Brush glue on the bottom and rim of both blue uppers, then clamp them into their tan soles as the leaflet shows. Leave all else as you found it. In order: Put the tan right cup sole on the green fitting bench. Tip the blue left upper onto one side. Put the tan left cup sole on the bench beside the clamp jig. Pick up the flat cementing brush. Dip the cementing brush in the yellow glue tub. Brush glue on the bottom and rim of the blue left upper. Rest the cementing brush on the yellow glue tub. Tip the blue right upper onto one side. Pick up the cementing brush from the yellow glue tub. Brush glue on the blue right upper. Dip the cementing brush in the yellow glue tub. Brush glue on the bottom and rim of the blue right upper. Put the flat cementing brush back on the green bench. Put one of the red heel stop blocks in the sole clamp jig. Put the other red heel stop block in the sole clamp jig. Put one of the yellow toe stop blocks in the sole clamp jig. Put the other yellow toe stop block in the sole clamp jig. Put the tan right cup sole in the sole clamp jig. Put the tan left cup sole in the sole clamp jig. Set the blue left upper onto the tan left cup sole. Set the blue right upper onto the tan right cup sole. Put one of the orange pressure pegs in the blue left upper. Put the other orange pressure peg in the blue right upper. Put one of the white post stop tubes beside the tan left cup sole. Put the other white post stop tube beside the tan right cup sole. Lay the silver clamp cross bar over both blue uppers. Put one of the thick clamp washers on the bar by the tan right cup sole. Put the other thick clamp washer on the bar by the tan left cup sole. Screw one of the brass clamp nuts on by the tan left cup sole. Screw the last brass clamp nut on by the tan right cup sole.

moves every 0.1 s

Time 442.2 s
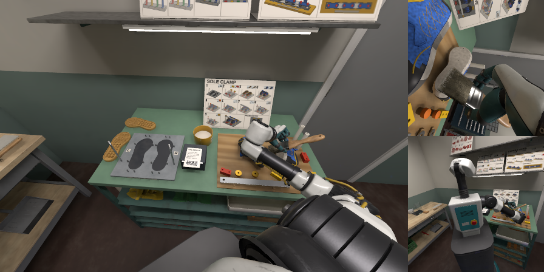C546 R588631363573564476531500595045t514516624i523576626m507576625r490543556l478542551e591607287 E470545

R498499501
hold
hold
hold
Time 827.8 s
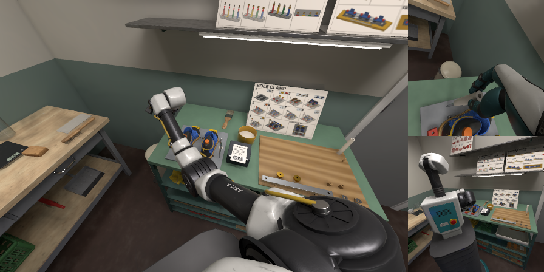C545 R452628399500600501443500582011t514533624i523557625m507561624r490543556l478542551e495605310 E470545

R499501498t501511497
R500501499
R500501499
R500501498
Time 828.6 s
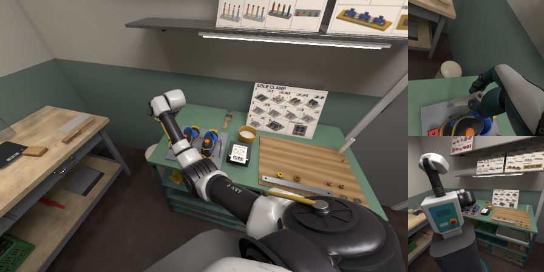C545 R452630399500600501443500582011t514533624i523557625m507561624r490543556l478542551e495606309 E470545

R500501499
R500501499t502513496i500495498
R500500499
R499501498
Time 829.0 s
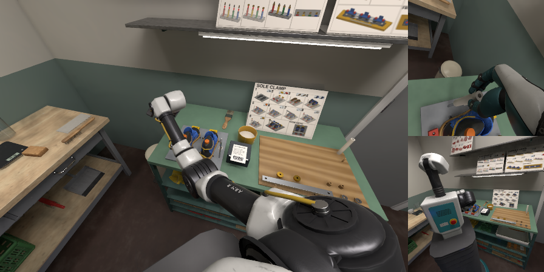C545 R452631399500600500443500582011t515533624i524557625m507561624r490543556l478542551e495606309 E470545

R499501498
R499501498500500501500
R500500498
R500501499
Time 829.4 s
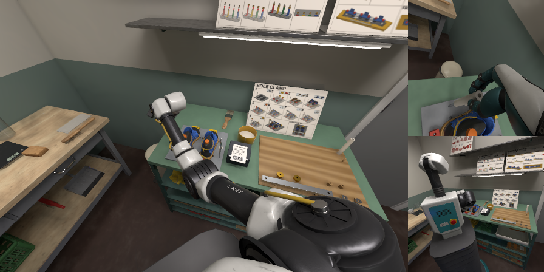C545 R452632399499600500443499582011t515534624i524557625m507561624r490543556l478542551e495607309 E470545

R500501499
R500501498
R499501498
R499501498
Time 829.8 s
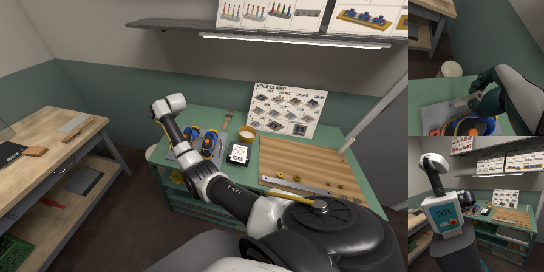C545 R452634399499600500443499582011t515534624i524557625m507561624r490543556l478542551e496607309 E470545

R499501498
R500501499
R500501499
R500501499
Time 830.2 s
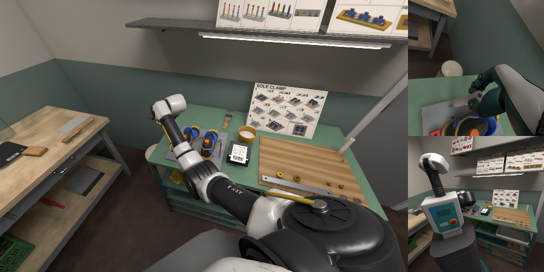C545 R452635399499600500443499582011t515534624i524557625m507561624r490543556l478542551e496607309 E470545

R500501498
R500501498
hold
hold
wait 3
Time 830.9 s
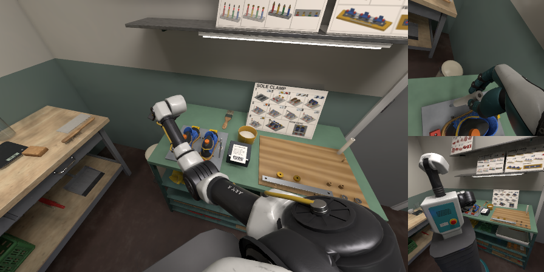C545 R452636399499600500443499582010t515534624i524557625m507561624r490543556l478542551e496608308 E470545

Rt502514496i498495499m499492497
hold
Ri498494498
hold
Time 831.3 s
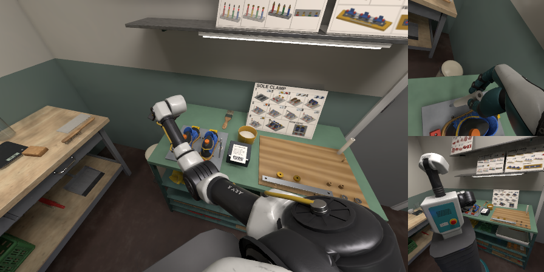C545 R452636399499600500443499582010t515534624i523557625m506561625r490543556l478542551e496608308 E470545

hold
R500510499t500511497i499495498m500493497
R500522498
R500528498
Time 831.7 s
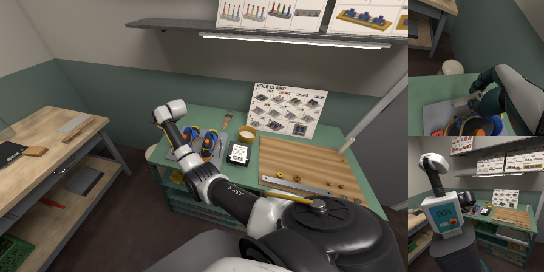C545 R452642399499600500443499582011t515534624i523557625m507561625r490543556l478542551e496609308 E470545

R500524499t501512496
R500518498t501514495i499494498m499491496
R500510498t501515495
R500504498
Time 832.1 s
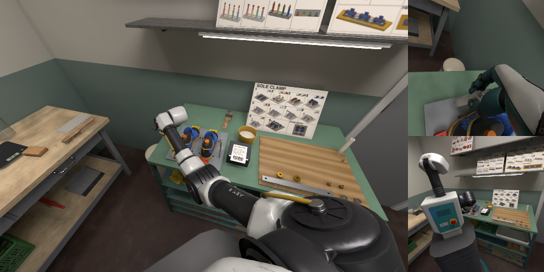C545 R452649399499600500443499582010t515534624i524557625m506561625r490543556l478542551e497611307 E470545

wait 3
Rt500507498i499497499m500495498
Rt500501500i500501500m500499500
Rt500498500i500502500m500502500
R500498499t500496500i500504500m500504500
Rt500490500i500511500m500510500r500499502l500499501
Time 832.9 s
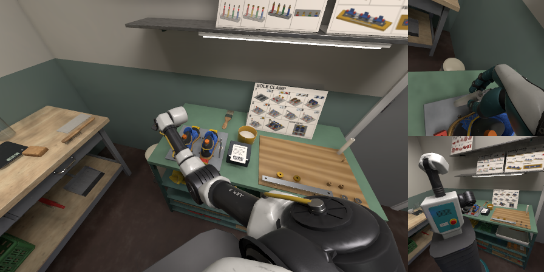C545 R452650399499600500443499582016t515531624i524561625m506565625r490543556l478542551e497611307 E470545

Ri500513500m500510500r500498506l501498505
Ri500509500m500504500r500499504l500499504
Rt500498500i500503500r500499503l501498504
R499489498i500499500r500499505l500499504
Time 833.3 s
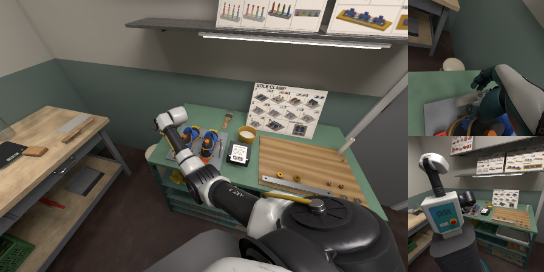C545 R452649399499600500443499582033t515524624i524571625m506571625r490541561l479540555e497611307 E470545

R499474498
R504465504499501500500r500500504l500500503
R514465515498504499500
R529477526496507499500
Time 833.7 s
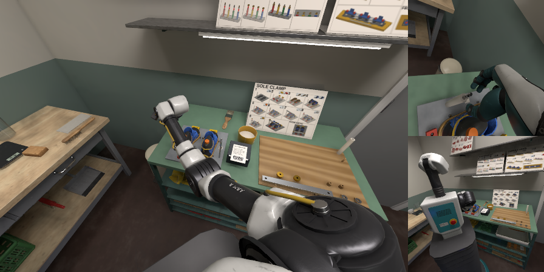C545 R455637403500600499446501584032t515523624i524570625m506571625r490540566l478539559e498607311 E470545

R543494534493511500500
R555508535492513502500
R561512530494514503500
R564514521495514502500
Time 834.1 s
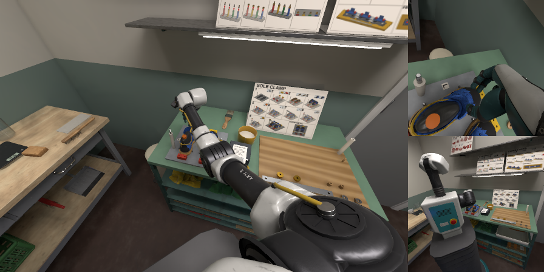C545 R478641416496599489463509592032t515524624i524570625m506571625r490540566l478539559e508599322 E470545

R564515513496514502500
R566516507498514502500
R566516503499513501500
R566515497499511500500
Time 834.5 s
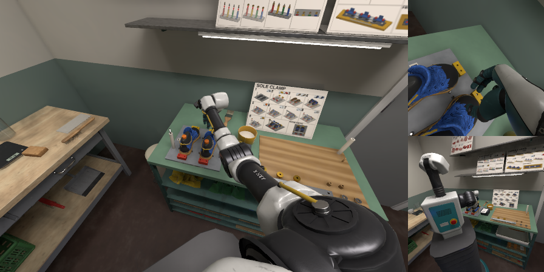C545 R506648419491599486481512597032t515523624i524570625m506571625r490540566l478539559e524603324 E470545

R567513493500510499500
R566510487500509498500
R566506483500509496500
R564502481500508495500
